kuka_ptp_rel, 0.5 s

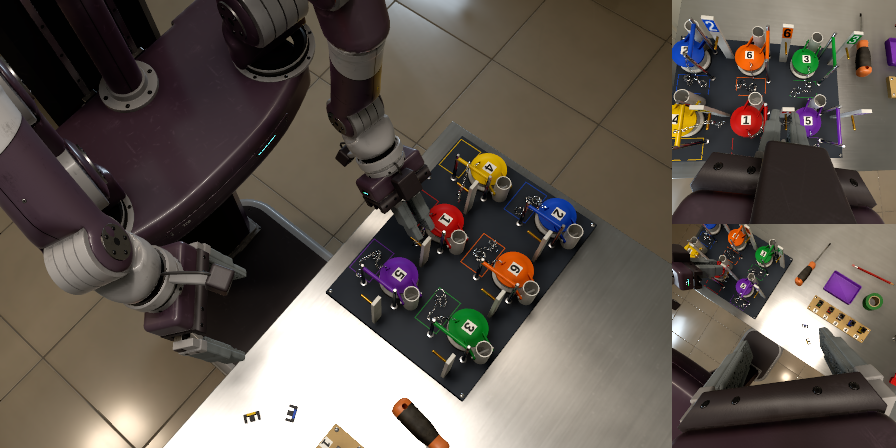R joints 9 -12 3 144 37 33 98, 324 -158 301, 33 28 -90, 69 -73 3, 94. L joints -7 6 55 123 0 -42 0, 384 145 109, 61 -9 -79, -14 -99 0, 14. Torso joints 758. Base. Camera 616 -226 1121, -30 27 -92, 76 65 -6

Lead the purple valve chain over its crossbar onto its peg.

L: PTP_REL {A1 -5.57, A2 1.65, A3 -3.12, A4 0.47, A5 1.36, A6 10.04, A7 8.49}
